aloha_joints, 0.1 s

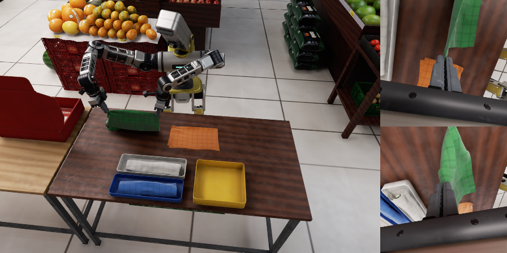R joints -14 115 14 91 -51 85 -77, 395 -423 209, 2 26 -97, -99 13 1, 2. L joints 125 -8 -117 67 -36 67 -38, 431 -139 208, -3 -25 -97, -99 13 0, 2. Torso joints 338. Base. Camera 1448 -10 1159, -69 3 -72, 4 100 0
[2.179, -0.148, -2.037, 1.176, -0.629, 1.170, -0.655, 0.02, -0.252, 2.004, 0.242, 1.583, -0.896, 1.483, -1.348, 0.02, 0.338, 0.000, 0.000, 0.000]

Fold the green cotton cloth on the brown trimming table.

[2.116, -0.183, -2.053, 1.067, -0.648, 1.193, -0.705, 0.01, -0.382, 2.046, 0.292, 1.514, -0.866, 1.420, -1.397, 0.03, 0.338, 0.000, 0.000, 0.000]
